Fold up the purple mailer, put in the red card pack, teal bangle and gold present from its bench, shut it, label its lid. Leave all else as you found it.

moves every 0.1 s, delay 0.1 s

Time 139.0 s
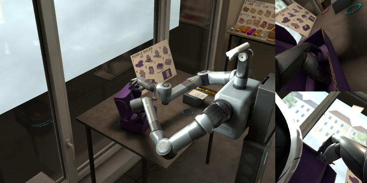C532 R489763674428561533444421525000t517538623i524553625m506555624r487553620e607763708 L506816663499600502479502402093t517508623i529398625m506398625r483399621e535784560

hold
Lt500495501
hold
R496512502498500495500t504522491i499485494m500494498r500498499 Lm500505502
R496504502496500492500t501507498i500496499m500498500r500499500
R496494502495500489500t500499500i500501500m500501500r500501500
R497487502495501488500t500499500i500501500m500502500r500501500
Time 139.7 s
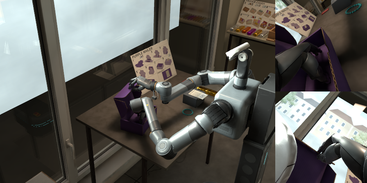C532 R489762674431565531441424527001t517537624i524554626m506555624r487553621e607762708 L506816663499600502479502402093t517508623i529398625m506398625r483399621e535784560

R498483501495501489500t500499500i500502500m500503500r500502500
R500480499495500491500t500498500i500502500m500503500r500503500e493483500
R503478499496500492500t500494499i501508499m500506500r499506500
R506476500497500493500t500489500i501514500m500512501r499512500
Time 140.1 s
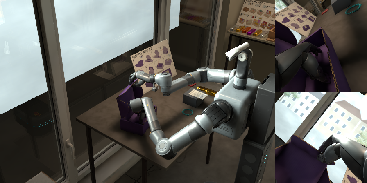C532 R490753673440576527431435532006t517535624i524556625m506558624r487556621e604756708 L506816663499600502479502402093t517508623i529398625m506398625r483399621e535784560

R509479501497498493500t500485500i502517499m500516501r498517500
R517492507498493490500t500487501i501514500m500514501
R528505515498488488500t500492500m500507500r499509500
R537515522497483487500i500503500e543503534 Lm500505501
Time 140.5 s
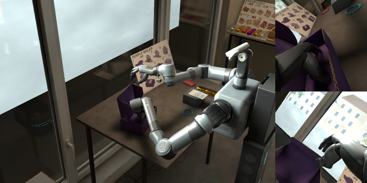C532 R498747674449583521421445528038t517520624i526574625m506575625r485573621e606752711 L506816663499600502479502402093t517508623i529398625m506398625r483399621e535784560

R542521525497480485500r500502500e551500535
R544523526497479484500
R542522524497480485500 L499519497m500505502
R534518520497483487500
